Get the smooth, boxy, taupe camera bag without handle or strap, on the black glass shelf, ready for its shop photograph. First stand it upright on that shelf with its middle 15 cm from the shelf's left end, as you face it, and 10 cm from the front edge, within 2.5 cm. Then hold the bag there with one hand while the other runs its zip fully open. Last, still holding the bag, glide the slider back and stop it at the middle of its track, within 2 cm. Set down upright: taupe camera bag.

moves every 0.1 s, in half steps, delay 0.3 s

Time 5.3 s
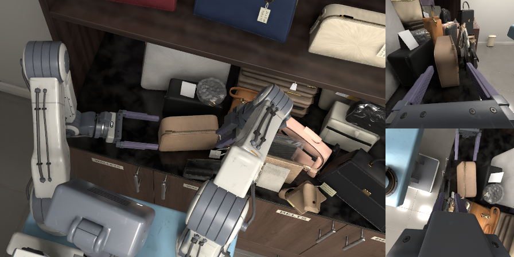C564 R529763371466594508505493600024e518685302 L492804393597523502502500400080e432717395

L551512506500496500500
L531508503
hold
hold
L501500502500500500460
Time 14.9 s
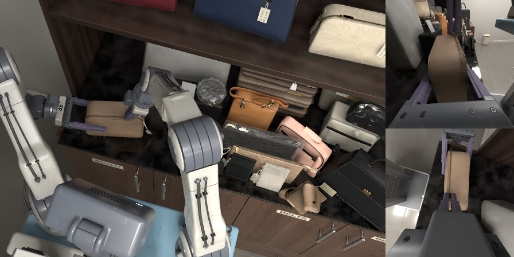C564 R465793400466594509506493600005e508692337 L451808405598522496496500400062e397723391

R448502500
R456502499
R466500500
R479500498
hold
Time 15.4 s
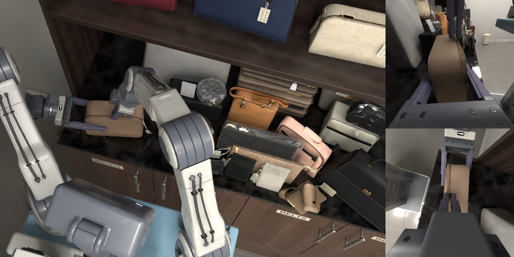C564 R456793400466594509506493600005e505693339 L451808405597522496496500400062e398723391

R493500497
hold
hold
hold
R498500497500496500519
hold
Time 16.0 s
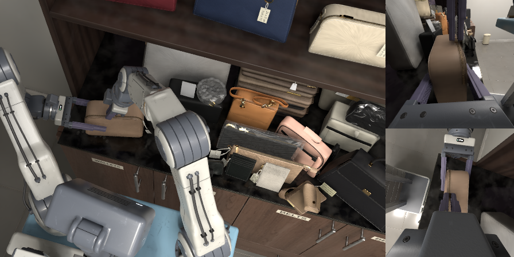C564 R453793400466594509506493600005e503694340 L451808405597522496496500400062e398723391

hold
hold
hold
hold
R500496500
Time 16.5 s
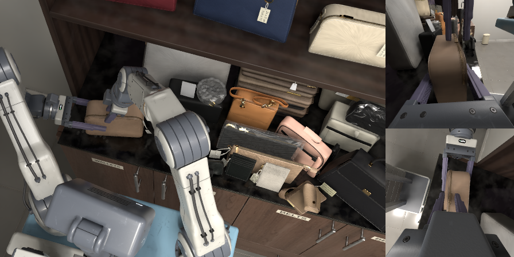C564 R453793400466594508504493600024e503694339 L451808405597522496496500400062e398723391

R500484500
R503468498 L500500500500500500518
R512452489
R524438478 L496498501
R538432464 L478494500
R547432455 L457490501
R545442456 L431484502
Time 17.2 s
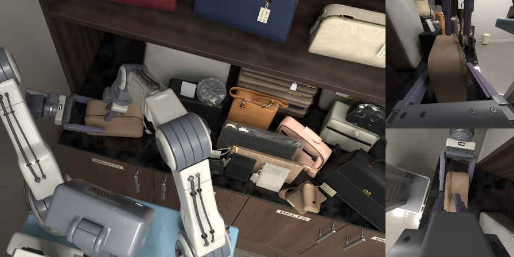C564 R454788399466594508504493600024e505692336 L451808405597522496496500400080e398723391

R536456465 L409480503
R523474477 L396476505
L393476504
L409478503
L431484502
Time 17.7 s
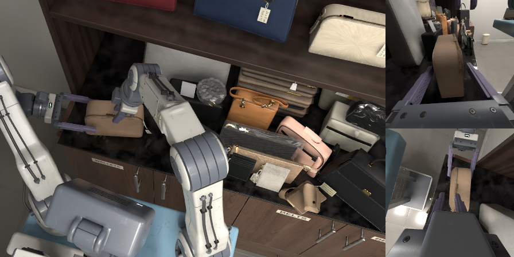C564 R462777392466594509504493600024e512687325 L440806406597522496496500400080e391722386

L457490501
hold
hold
hold
hold
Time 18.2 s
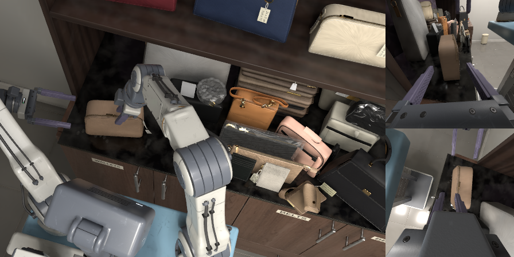C564 R462776391466594508504493600024e512687324 L425802406597523496496500400080e385723382

hold
hold
hold
hold
hold
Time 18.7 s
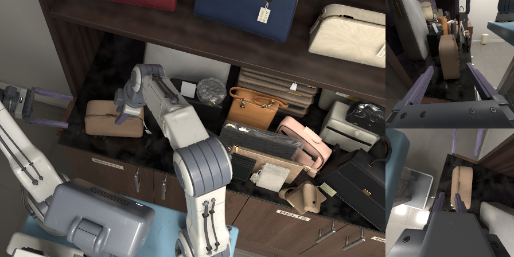C564 R462776391466594508504493600024e512687324 L424802406597522496496500400080e385723382

hold
hold
hold
hold
hold
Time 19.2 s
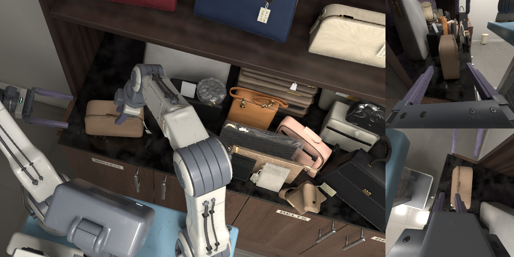C564 R462776391466594508504493600024e512687324 L424802407597522496496500400080e385723382

done
